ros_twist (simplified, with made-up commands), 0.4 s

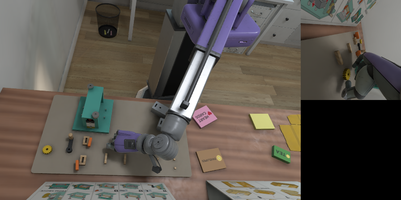R 477 -508 20, -57 5 -82, -7 -100 -1, 22, tips 16 19 106, 16 77 105, 6 36 87, -9 32 79, -18 32 70. Base. Camera 785 -606 766, -53 28 -81, 23 96 18

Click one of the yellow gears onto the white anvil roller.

twist: {linear: {x: -0.003, y: 0.007, z: -0.010}, angular: {x: 0.02, y: -0.01, z: 0.02}}
gripper: {position: 0.022}
thumb: {thumb_x: 0.000, thumb_y: 0.000, thumb_z: 0.000}
index: {index_x: 0.000, index_y: 0.000, index_z: 0.000}
middle: {middle_x: 0.000, middle_y: 0.000, middle_z: 0.000}
ring: {ring_x: 0.000, ring_y: 0.000, ring_z: 0.000}
little: {little_x: 0.000, little_y: 0.000, little_z: 0.000}
cmd_vel: {linear: {x: 0.000, y: 0.000}, angular: {z: 0.000}}
